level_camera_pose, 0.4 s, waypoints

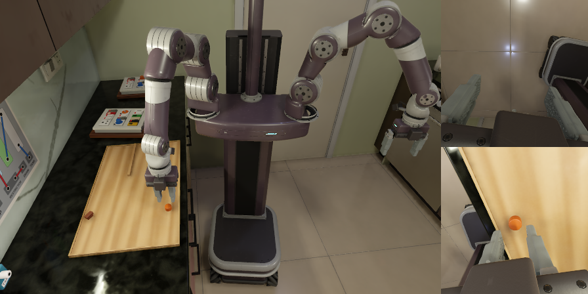R -195 701 644, 0 100 1, -100 0 2, 34. L 628 633 788, 0 100 0, -100 0 6, 94. Base. Camera 770, -1 61 79, 100 2 0
R451675411500600501400500502034 L657658447500600500400500506094 B500500500

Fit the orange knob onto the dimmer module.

R451686411
